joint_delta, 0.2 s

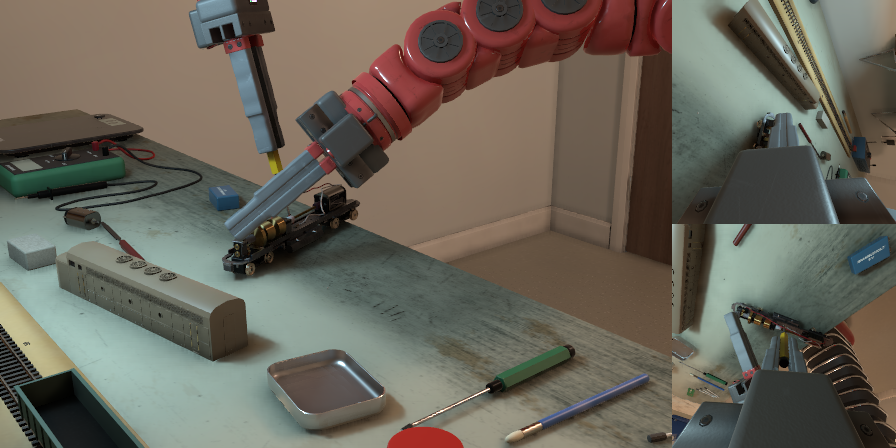R joints 64 32 -33 -7 19 -24 47, 584 -247 956, -10 24 -97, -79 -60 -7, 10. L joints -30 9 -9 15 -46 -13 110, 654 -186 899, 79 -23 -57, 44 -44 78, 0. Torso joints 829. Camera 991 447 1140, -54 -78 -32, -82 58 -3

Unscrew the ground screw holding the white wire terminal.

R492502506497509502531491 L501501500499500500501500
